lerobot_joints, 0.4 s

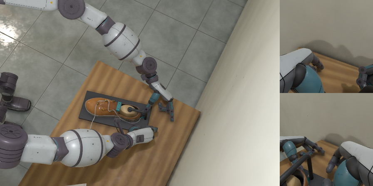R joints 130 23 -146 68 22 11 138, 953 -107 51, -4 50 -86, 99 13 3, 7, tips 24 39 133, 27 78 135, 9 54 93. L joints 110 13 -129 41 29 24 144, 1014 -23 23, -4 -82 -57, -100 4 2, 85, tips 23 14 152, 21 -129 153, 9 -54 93. Torso joints 430. Base. Camera 934 -517 1613, -2 35 -94, 98 19 5
{"right_j1.pos": 129.7, "right_j2.pos": 22.6, "right_j3.pos": -146.4, "right_j4.pos": 67.9, "right_j5.pos": 22.3, "right_j6.pos": 11.5, "right_j7.pos": 138.2, "right_grip.pos": 6, "right_thumb_x.pos": 24.0, "right_thumb_y.pos": 38.9, "right_thumb_z.pos": 132.9, "right_index_x.pos": 26.5, "right_index_y.pos": 77.6, "right_index_z.pos": 135.3, "right_middle_x.pos": 8.9, "right_middle_y.pos": 54.4, "right_middle_z.pos": 92.6, "left_j1.pos": 110.5, "left_j2.pos": 13.1, "left_j3.pos": -128.9, "left_j4.pos": 41.1, "left_j5.pos": 28.7, "left_j6.pos": 24.2, "left_j7.pos": 143.9, "left_grip.pos": 71, "left_thumb_x.pos": 22.7, "left_thumb_y.pos": 13.8, "left_thumb_z.pos": 151.8, "left_index_x.pos": 21.4, "left_index_y.pos": -129.1, "left_index_z.pos": 152.7, "left_middle_x.pos": 8.8, "left_middle_y.pos": -54.0, "left_middle_z.pos": 92.8, "t1.pos": 430.5, "forward.pos": 0.0, "left.pos": 0.0, "turn_left.pos": 0.0}

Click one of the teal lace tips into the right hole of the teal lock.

{"right_j1.pos": 129.7, "right_j2.pos": 22.6, "right_j3.pos": -146.4, "right_j4.pos": 67.9, "right_j5.pos": 22.3, "right_j6.pos": 11.5, "right_j7.pos": 138.2, "right_grip.pos": 6, "right_thumb_x.pos": 24.0, "right_thumb_y.pos": 38.7, "right_thumb_z.pos": 133.0, "right_index_x.pos": 26.5, "right_index_y.pos": 78.0, "right_index_z.pos": 134.7, "right_middle_x.pos": 8.9, "right_middle_y.pos": 54.4, "right_middle_z.pos": 92.7, "left_j1.pos": 110.6, "left_j2.pos": 13.4, "left_j3.pos": -127.9, "left_j4.pos": 42.2, "left_j5.pos": 28.7, "left_j6.pos": 23.0, "left_j7.pos": 142.7, "left_grip.pos": 72, "left_thumb_x.pos": 17.1, "left_thumb_y.pos": 14.1, "left_thumb_z.pos": 151.2, "left_index_x.pos": 21.6, "left_index_y.pos": -128.4, "left_index_z.pos": 152.9, "left_middle_x.pos": 8.8, "left_middle_y.pos": -54.4, "left_middle_z.pos": 92.3, "t1.pos": 430.3, "forward.pos": 0.0, "left.pos": -0.1, "turn_left.pos": 0.0}
